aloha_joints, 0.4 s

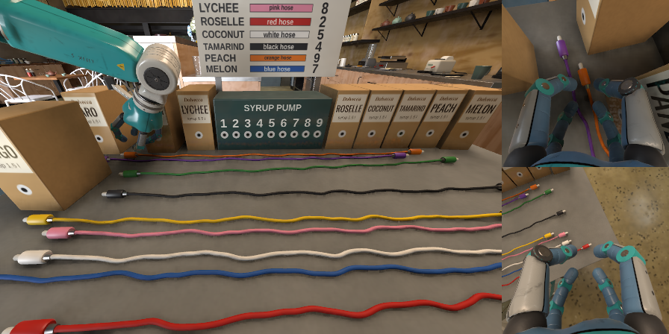R joints 92 106 -78 117 -86 61 -15, 468 -431 315, 59 6 -81, -49 -76 -42, 32, tips 0 -23 123, 23 0 123, 0 23 123, -23 0 123. L joints 56 75 -73 107 -124 103 107, 397 512 61, -8 65 -76, 53 67 52, 32, tips 0 23 123, 23 0 123, 0 -23 123, -23 0 123. Torso joints 447. Base. Head 28 31. Camera 156 42 243, 75 40 -52, 47 -88 0
[0.975, 1.302, -1.275, 1.868, -2.160, 1.800, 1.869, 0.26, 0.000, 0.023, 0.123, 0.023, 0.000, 0.123, 0.000, -0.023, 0.123, -0.023, 0.000, 0.123, 1.610, 1.848, -1.356, 2.050, -1.501, 1.058, -0.266, 0.26, 0.000, -0.023, 0.123, 0.023, 0.000, 0.123, 0.000, 0.023, 0.123, -0.023, 0.000, 0.123, 0.447, 0.000, 0.000, 0.000, 0.492, 0.549]

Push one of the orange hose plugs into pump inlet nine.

[0.920, 1.331, -1.289, 1.801, -2.194, 1.705, 1.825, 0.26, 0.000, 0.023, 0.123, 0.023, 0.000, 0.123, 0.000, -0.023, 0.123, -0.023, 0.000, 0.123, 1.609, 1.848, -1.356, 2.050, -1.501, 1.058, -0.266, 0.26, 0.000, -0.023, 0.123, 0.023, 0.000, 0.123, 0.000, 0.023, 0.123, -0.023, 0.000, 0.123, 0.447, 0.000, 0.000, 0.000, 0.489, 0.547]
